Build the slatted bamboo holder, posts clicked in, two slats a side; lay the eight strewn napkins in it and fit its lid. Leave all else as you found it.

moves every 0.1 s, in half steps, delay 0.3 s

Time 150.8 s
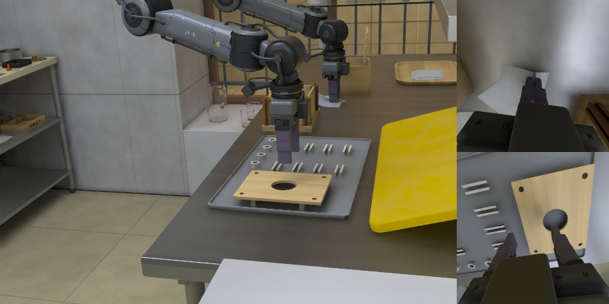C520 R524612545500600500468500405062e450537593 L575623703501600500456500410002e495543735

L489392484496492487500
L477398471494492487500
L461420452492492488500
L446450432492490490500
L432476421494490499500
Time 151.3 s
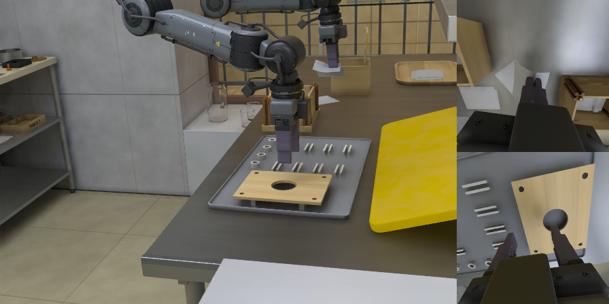C520 R524612545500600500468500405062e450537593 L573594700510599497460501408002e483548727

L424494418498492508500
L424506418502492513500
L426514422505490515500
L437526437507492516500
L455540457508494514500
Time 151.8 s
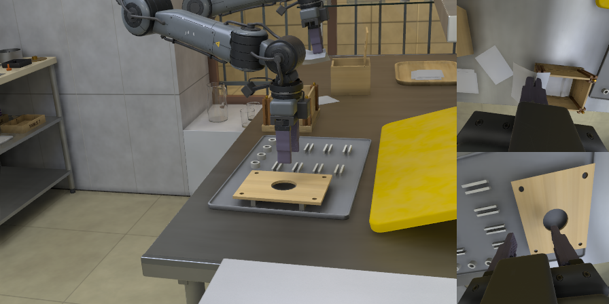C520 R524612545500600500468500405062e450537593 L556584681512599494468498405002e472550721

L476538477506496511500
L491518492
hold
hold
hold
